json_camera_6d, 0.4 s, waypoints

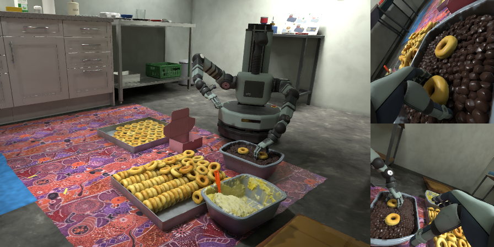R 214 -109 1856, 46 88 10, 19 1 -98, 81, tips 13 -10 103, 18 87 105, 3 90 105, -11 90 102. L 473 198 1781, -4 95 31, 95 -6 30, 75, tips 13 4 104, 17 -84 105, 3 -83 105, -11 -84 102. Base. Camera 834, 4 -95 -31
{"right": {"position": [0.214, -0.109, 1.856], "rotation": [0.868, -0.468, 0.165, 0.190, 0.007, -0.982], "gripper": 0.081, "thumb": [0.013, -0.010, 0.103], "index": [0.018, 0.087, 0.105], "middle": [0.003, 0.090, 0.105], "ring": [-0.011, 0.090, 0.102]}, "left": {"position": [0.473, 0.198, 1.781], "rotation": [-0.304, -0.311, 0.900, 0.952, -0.055, 0.303], "gripper": 0.075, "thumb": [0.013, 0.004, 0.104], "index": [0.017, -0.084, 0.105], "middle": [0.003, -0.083, 0.105], "ring": [-0.011, -0.084, 0.102]}, "base": [0.000, 0.000, 0.000]}

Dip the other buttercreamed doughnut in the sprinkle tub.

{"right": {"position": [0.214, -0.109, 1.856], "rotation": [0.868, -0.468, 0.165, 0.190, 0.007, -0.982], "gripper": 0.080, "thumb": [0.013, -0.009, 0.104], "index": [0.018, 0.088, 0.105], "middle": [0.003, 0.090, 0.105], "ring": [-0.010, 0.090, 0.102]}, "left": {"position": [0.474, 0.202, 1.780], "rotation": [-0.303, -0.311, 0.901, 0.952, -0.053, 0.301], "gripper": 0.062, "thumb": [0.013, -0.002, 0.104], "index": [0.017, -0.076, 0.105], "middle": [0.003, -0.077, 0.105], "ring": [-0.010, -0.077, 0.102]}, "base": [0.000, 0.000, 0.000]}
